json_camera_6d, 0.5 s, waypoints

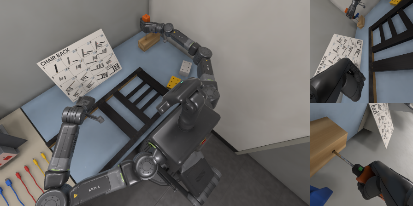R -88 -597 1095, -49 -76 43, -87 46 -17, 0, tips 16 40 119, 21 54 121, 6 45 122, -12 48 119, -29 60 109. L -357 33 818, -31 35 88, -18 89 -42, 0, tips 21 -44 80, 18 -47 124, 6 -44 75, -10 -41 66, -22 -39 60. Base. Camera 930, 7 -42 -90
{"right": {"position": [-0.088, -0.597, 1.095], "rotation": [0.068, 0.454, 0.888, -0.869, 0.464, -0.171], "gripper": 0.000, "thumb": [0.016, 0.040, 0.119], "index": [0.021, 0.054, 0.121], "middle": [0.006, 0.045, 0.122], "ring": [-0.012, 0.048, 0.119], "little": [-0.029, 0.060, 0.109]}, "left": {"position": [-0.357, 0.033, 0.818], "rotation": [0.932, 0.290, 0.216, -0.178, 0.889, -0.422], "gripper": 0.000, "thumb": [0.021, -0.044, 0.080], "index": [0.018, -0.047, 0.124], "middle": [0.006, -0.044, 0.075], "ring": [-0.010, -0.041, 0.066], "little": [-0.022, -0.039, 0.060]}, "base": [0.000, 0.000, 0.000]}

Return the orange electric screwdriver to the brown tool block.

{"right": {"position": [-0.088, -0.591, 1.107], "rotation": [0.071, 0.457, 0.887, -0.869, 0.465, -0.170], "gripper": 0.000, "thumb": [0.016, 0.069, 0.104], "index": [0.020, 0.039, 0.115], "middle": [0.005, 0.038, 0.118], "ring": [-0.012, 0.047, 0.119], "little": [-0.028, 0.056, 0.109]}, "left": {"position": [-0.357, 0.033, 0.818], "rotation": [0.932, 0.290, 0.217, -0.178, 0.889, -0.422], "gripper": 0.000, "thumb": [0.021, -0.044, 0.081], "index": [0.017, -0.048, 0.124], "middle": [0.006, -0.044, 0.075], "ring": [-0.010, -0.041, 0.066], "little": [-0.023, -0.039, 0.061]}, "base": [0.000, 0.000, 0.000]}
